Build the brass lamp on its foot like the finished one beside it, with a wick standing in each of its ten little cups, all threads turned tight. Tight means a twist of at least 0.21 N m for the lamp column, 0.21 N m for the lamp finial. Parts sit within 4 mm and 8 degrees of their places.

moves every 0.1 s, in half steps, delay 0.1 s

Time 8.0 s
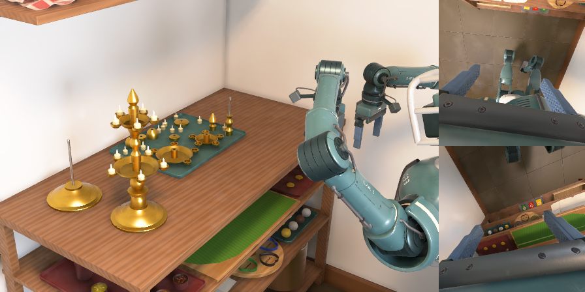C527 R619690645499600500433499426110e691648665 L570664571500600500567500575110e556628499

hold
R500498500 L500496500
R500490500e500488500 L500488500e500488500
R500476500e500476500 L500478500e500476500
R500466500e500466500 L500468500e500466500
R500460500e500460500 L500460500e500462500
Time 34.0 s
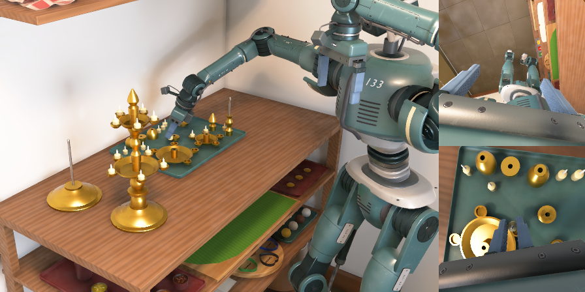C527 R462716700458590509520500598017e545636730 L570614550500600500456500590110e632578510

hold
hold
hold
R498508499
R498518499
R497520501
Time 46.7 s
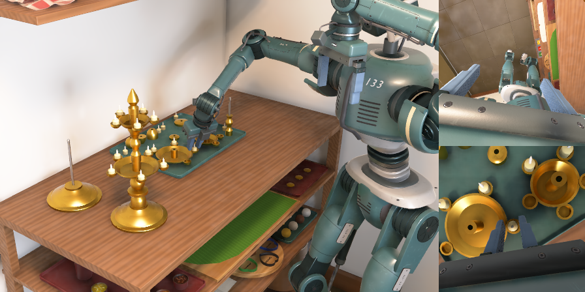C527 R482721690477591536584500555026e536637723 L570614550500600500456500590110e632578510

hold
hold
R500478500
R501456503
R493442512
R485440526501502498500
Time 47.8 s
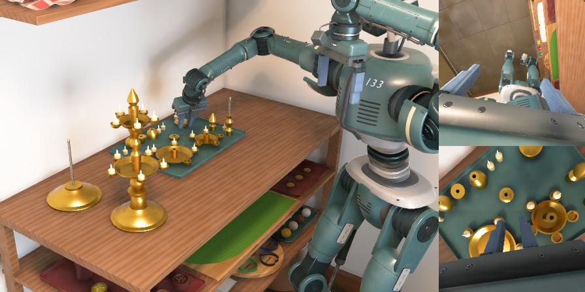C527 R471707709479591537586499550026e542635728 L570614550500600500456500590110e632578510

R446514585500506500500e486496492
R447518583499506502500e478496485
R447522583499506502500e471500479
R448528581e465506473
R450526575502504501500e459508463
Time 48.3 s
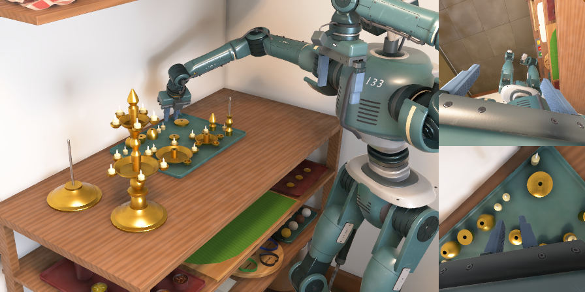C527 R458711730481591537589500546026e538635725 L570614550500600500456500590110e632577510

R462520557502504501500
R474514536
R487508518
hold
hold
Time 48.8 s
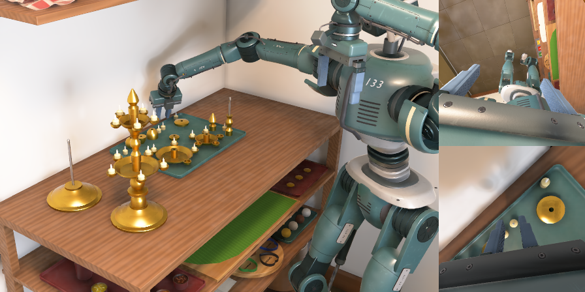C527 R451715742482591538590499544026e530637717 L570614550500600500456500590110e632578510

R500500500500502500500
hold
hold
R500520500
R499540502501500503500
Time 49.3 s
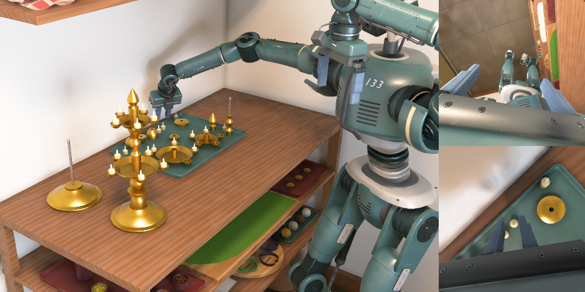C527 R451716742482591538590500543026e530638717 L570614550500600500456500590110e632578510

R499544502
R498534499
R500520500
R500510500500498500489
hold
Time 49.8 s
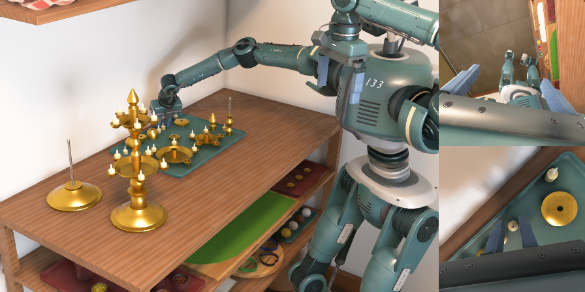C527 R451725742481590538590500544021e528642714 L570614550500600500456500590110e632578510

R500498500
hold
hold
hold
R501478498
R502458492
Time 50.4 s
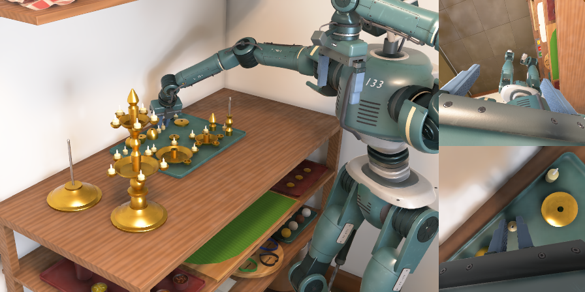C527 R451724742481590538590500544017e528642714 L570614550500600500456500590110e632578510

R510452475500494500500
R516458456500486500500
R523468432500478500500
R530478413500474500500
R536484403498472499500
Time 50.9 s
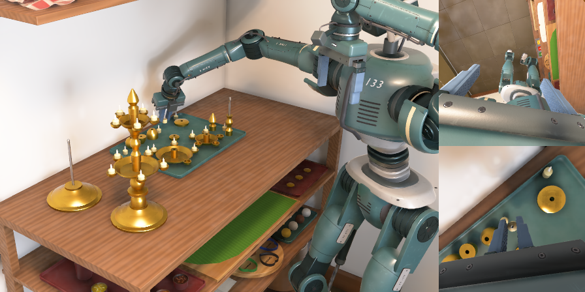C527 R455713730476590536584500555017e537635724 L570614550500600500456500590110e632578510

R537486401499472497500
R535486400501470498500
R535488400500470500500
R537496401498470499500
R537502401499470497500
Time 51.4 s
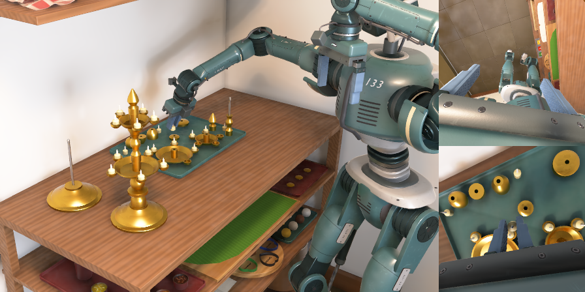C527 R464709703468590528566500575017e541635727 L570614550500600500456500590110e632578510

R535510400501470498500e484494488
R534518402500470500500e476494482
R533526403498470499500e471498479
R532530412498472499500e468502475
R525524433500478500500
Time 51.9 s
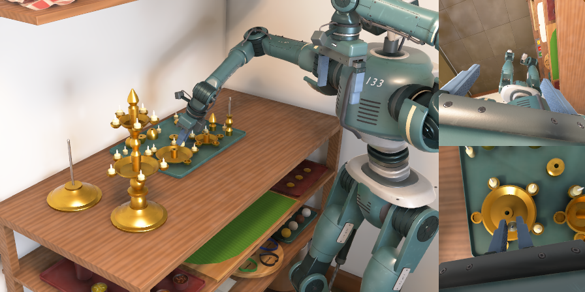C527 R474714676462591518542500591017e534635722 L570614550500600500455500590110e632578510

R515518453500486500500
R509512477498494499500
hold
hold
hold
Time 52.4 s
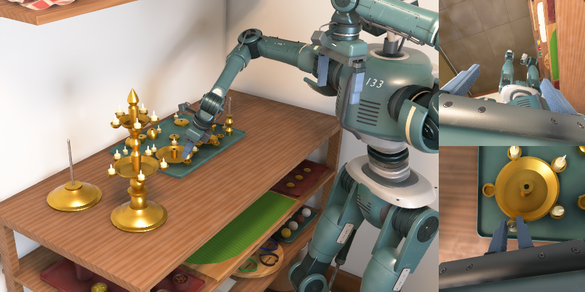C527 R477717668460591514534500594017e532635719 L570614550500600500456500590110e632578510

R500508500502500501500
R502518501
R502520501
R500514500
R500508500
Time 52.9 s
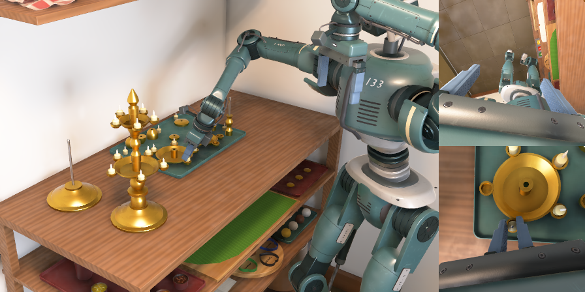C527 R477720668460591515534500594017e531636718 L570614550500600500456500590110e632578510

R500504500500500500509
hold
hold
hold
hold
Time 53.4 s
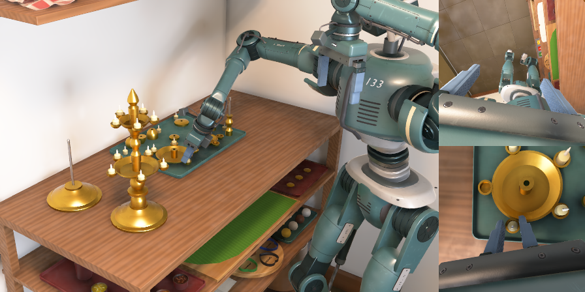C527 R477721668460591515534500594026e531636718 L570614550500600500456500590110e632578510

hold
R499478502
R497458505
R488456525
R477466547
R464476574
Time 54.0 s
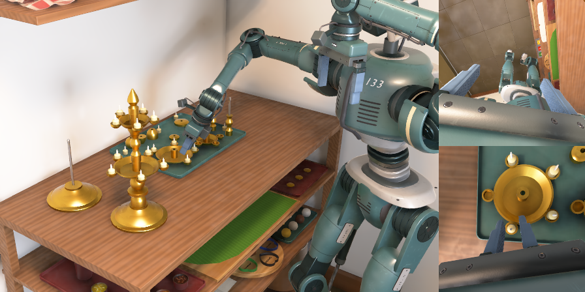C527 R474713673460590515534500594026e535635723 L570614550500600500456500590110e632578510

R456482592
R454490600498498499500
R455496601
R454500603
R453500602
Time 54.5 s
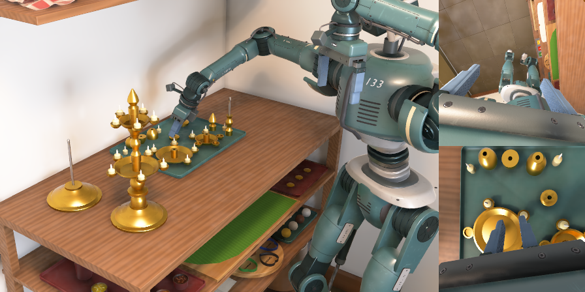C527 R462710700460591514533500594026e544635729 L570614550500600500456500590110e632578510

R451504601
R454508600
R455514598
R456520592e471498479 Le499500502
R465520572
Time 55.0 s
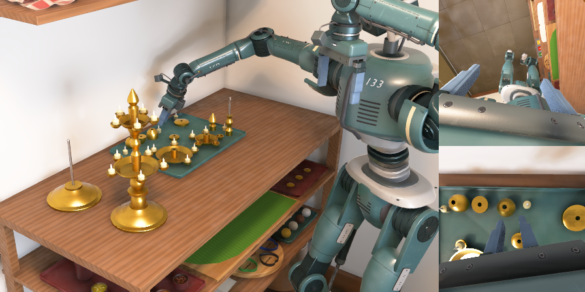C527 R450713727461591514533500594026e541636727 L570614550500600500456500590110e632578510

R475514548
R489510524
R496502507
hold
hold
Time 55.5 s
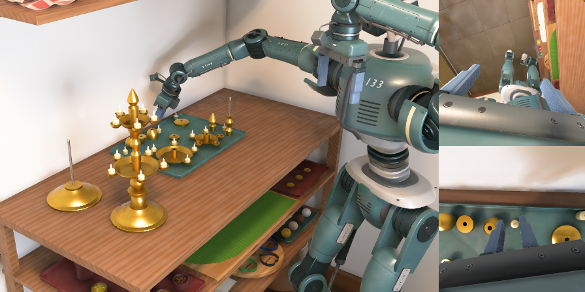C527 R446715733460591514533500594026e537636724 L570614550500600500456500590110e632578510

R502522501
R502542501
R500542500
R500532500
R500520500
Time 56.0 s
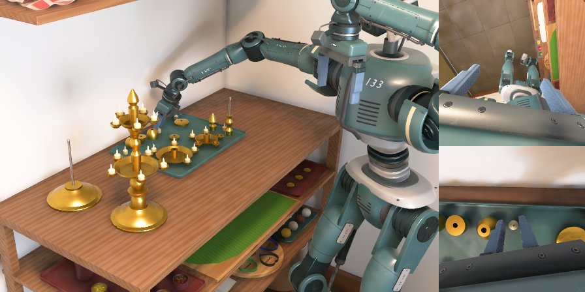C527 R447723734460591514533500594026e535639722 L570614550500600500456500590110e632578510

R500510500500498500489
hold
hold
R500498500
hold
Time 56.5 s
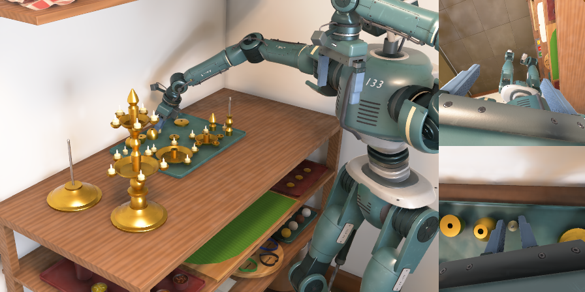C527 R447725734460591514532500595017e535639722 L570614550500600500456500590110e632578510

hold
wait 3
R501478498
R501454494
R507432481
R512422463
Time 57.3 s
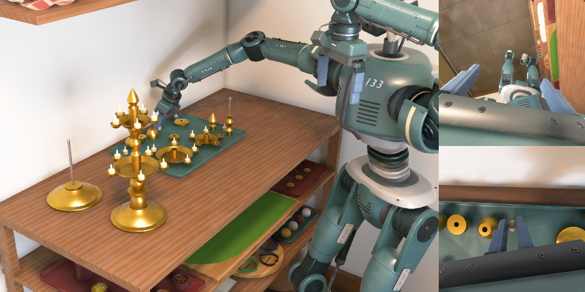C527 R447718733460591514532500595017e538637725 L570614550500600500456500590110e632578510

R516424445
R518434429500498500500
R514452416500494500500
R508470406500490500500
R505486399500488500500
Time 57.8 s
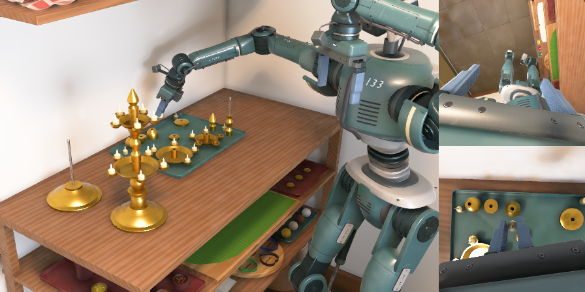C527 R450701717459590513531500595017e543634729 L570614550500600500456500590110e632578510

R503498395498488499500e473488480 Le500500500
R505512396498486499500e468484472
R505520399500486500500e464490470
R508534406500488500500
R511548409500488500500
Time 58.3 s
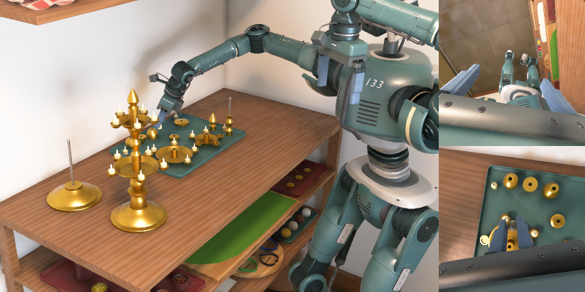C527 R452702689458590508519500598017e536632723 L570614550500600500456500590110e632578510

R511554416500488500500
R512556424500488500500
R510544443498492499500
R508530463498494499500
R504514481
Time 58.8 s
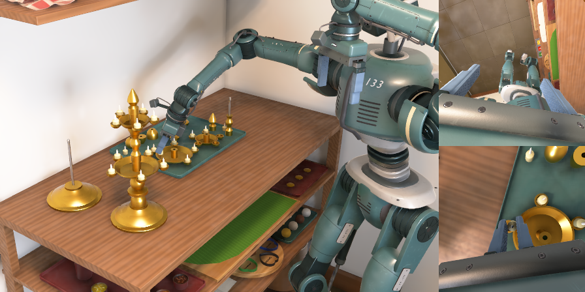C527 R455716667458591503509500600017e526634712 L570614550500600500456500590110e632578510

R501504494
hold
hold
R499510502
R497520501502502501500
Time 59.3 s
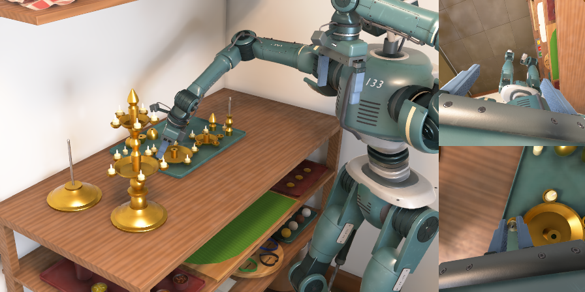C527 R455718666458591503508501600017e526635712 L570614550500600500456500590110e632578510

R497522501
R499516502
hold
R500504500500500500509
hold
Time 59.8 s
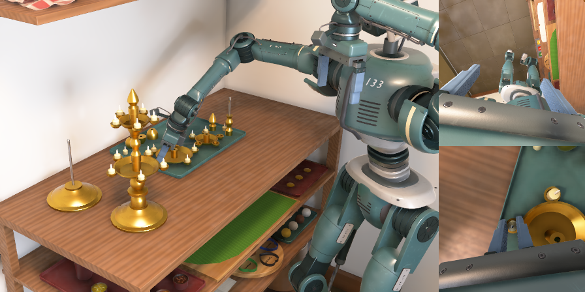C527 R455721666458590504508500600022e525636711 L570614550500600500456500590110e632578510

hold
hold
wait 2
R500480500500498500500
R500458504500496500529
R496448519499494502500
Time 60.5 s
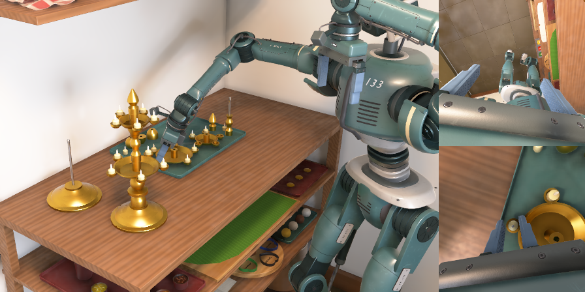C527 R455717666458590503507500600030e526635712 L570614550500600500456500590110e632578510

R492448537499490506500
R487450559500482512500
R481454577501478514500
R477466588498476515500
R476480593498476515500
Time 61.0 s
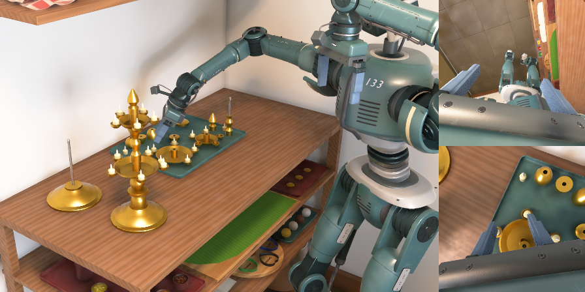C527 R451704683448586495491500600055e538634725 L570614550500600501456500590110e632578510

R478494594498476515500
R477502591496476514500
R479512587496478514500
R481520581496478514500
R483526569496478514500
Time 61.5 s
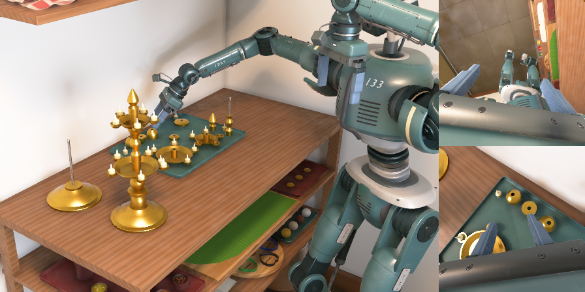C527 R445706707440578481470501595055e547636731 L570614550500600500456500590110e632578510

R486530556496482511500
R487532550497484510500
R489530540497486510500
R492524530497488510500
R495514516
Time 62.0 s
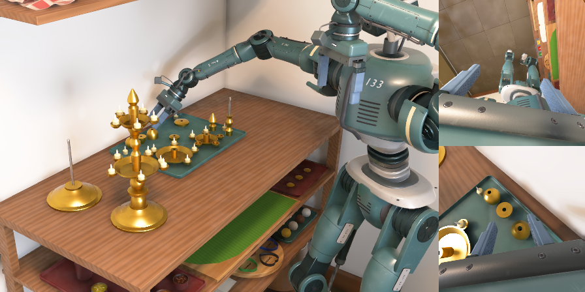C527 R442713720437572471458500591055e544638729 L570614550500600500456500590110e632578510

R497504505
R498500499500498500500
hold
hold
R502524501
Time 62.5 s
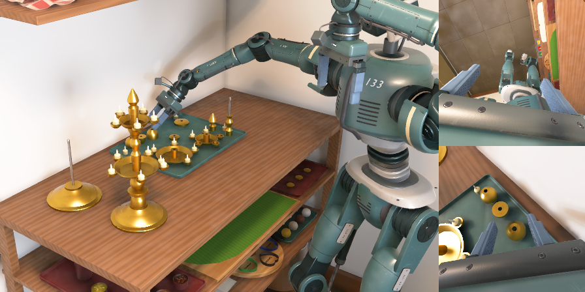C527 R442714721437571469456500590055e542640728 L570614550500600500456500590110e632578510

R503544502499500502500
R502546501
R500536500
R500522500
R502512501500500500477
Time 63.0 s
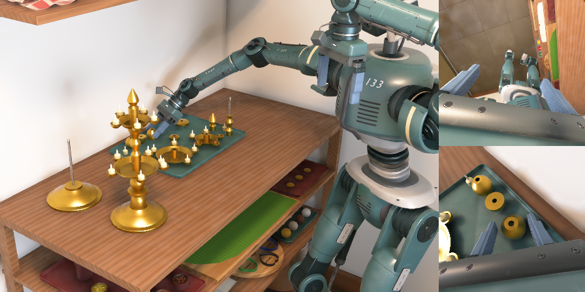C527 R442724722436571469456500590055e539645724 L570614550500600500456500590110e632578510

R500502500
hold
R500498500
hold
hold
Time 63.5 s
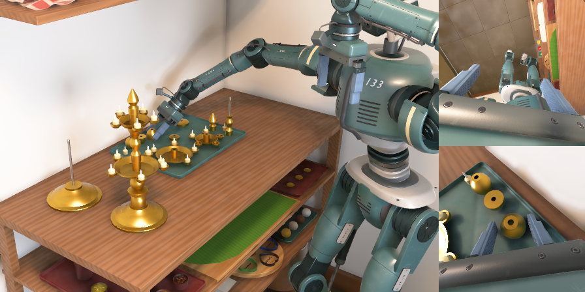C527 R442724722436571469456500590055e539645724 L570614550500600500456500590110e632578510

hold
hold
hold
R500478500
R501454498
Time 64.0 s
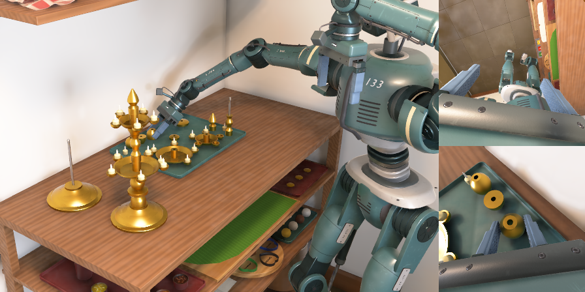C527 R442723721437571469456500590043e539644725 L570614550500600500456500590110e632578510

R505424491500496500500
R511406481500492500500
R516400468500488500500
R523406456498482499500
R529416443498476499500
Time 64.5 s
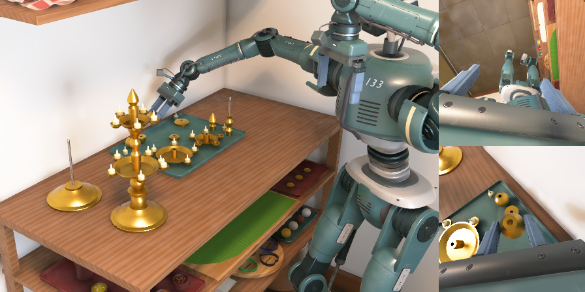C527 R445700715440571463448500585043e549636733 L570614550500600500456500590110e632578510

R532422433500472500500
R535426428499472502500
R536428426499470502500
R536432426500470500500
R533436431500472500500
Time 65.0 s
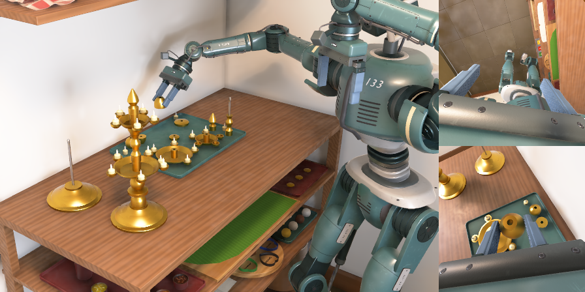C527 R455681696451571449428500569043e555635736 L570614550500600500456500590110e632578510

R527448446500478500500
R518464464498484499500
R510482483
R504494493
hold
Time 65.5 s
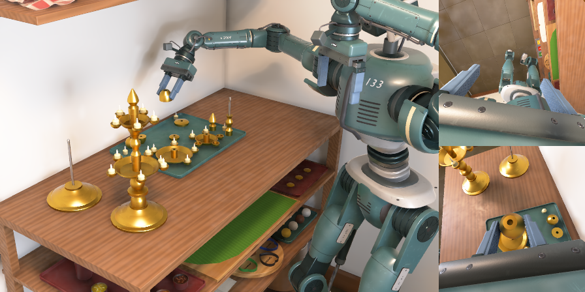C527 R459673687458571443420501560043e555635736 L570614550500600500456500590110e632578510

hold
B501500500
B505503500
B513508500
B522513500
B532518501
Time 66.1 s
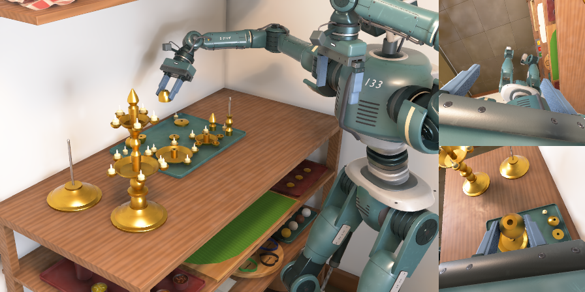C527 R457673686458571443420501560043e553635733 L569614548500600500456500590110e630578508

B540522501
R498500499 B547526501
B551530501
B555532502
B558533502
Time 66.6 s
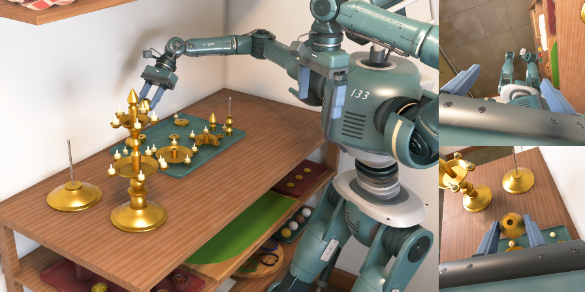C527 R441673661458571443420501560043e534635706 L553614524500600500455500589110e612578481

B558533501
B558533501
B555531501
B551529501
B546526501
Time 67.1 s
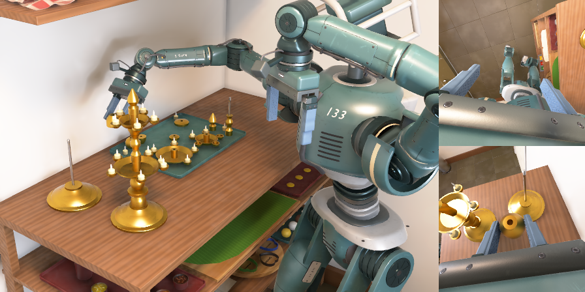C527 R420673630459571443419501559043e514635676 L533614493500600501455500589110e593578451

B540523501
B532518501
B523513501
R502496504499500502500 B514508500
hold
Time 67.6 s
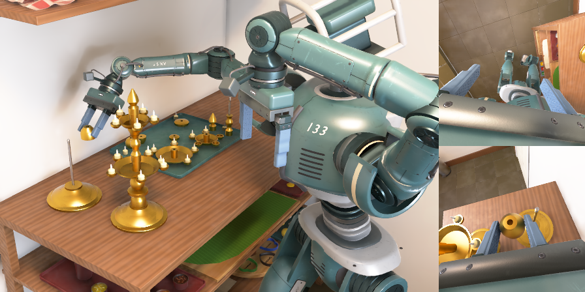C527 R408673612459571443419501559043e504635661 L521614476500600501454500589110e583578436

hold
hold
hold
hold
hold
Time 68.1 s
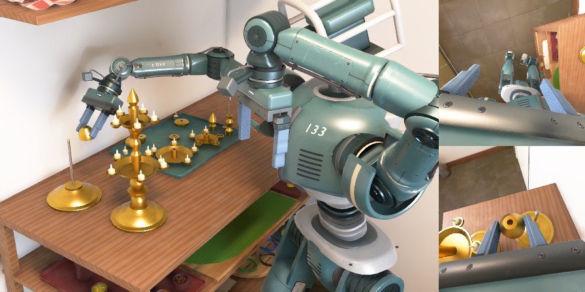C527 R408673612458571443419500559043e504635661 L521614476500600500455500589110e583578436

hold
R497498501
R479498504
R458500508
R444502514
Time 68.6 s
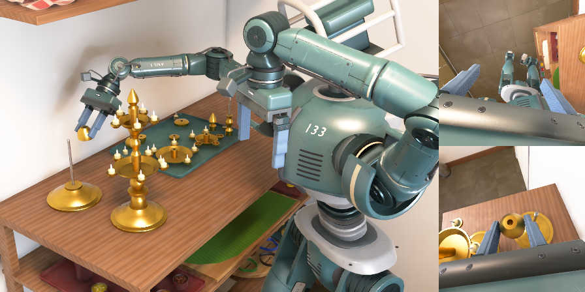C527 R405673613458571443419500559043e500634659 L521614476500600500455500589110e583578436

R441502514
R457506510
R479514504
R494518503501502503500
R499516502
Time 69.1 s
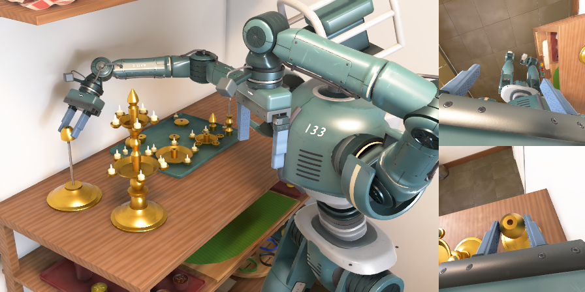C527 R394676615458571443419500559043e492635654 L521614476500600500455500589110e583578436

R502510501
hold
hold
hold
hold
R500520500
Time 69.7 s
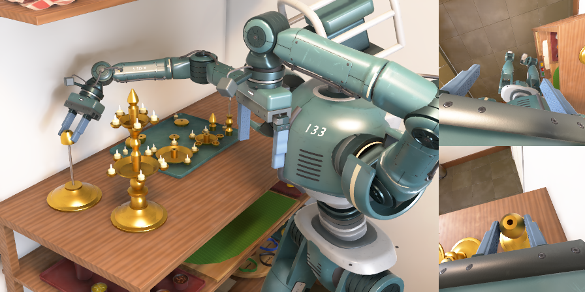C527 R394678615458571443420500560043e492635654 L521614476500600500454500589110e583578436

R500546500
R501570498
R500584500
R500590500
R500590500
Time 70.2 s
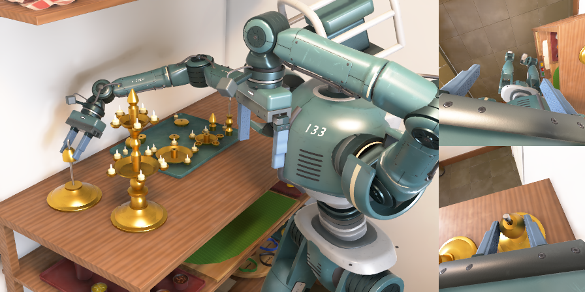C527 R394697615458571443420500559043e490638652 L521614476500600500455500589110e583578436

R500582500
R500570500
R500546500
R502524501
R500508500
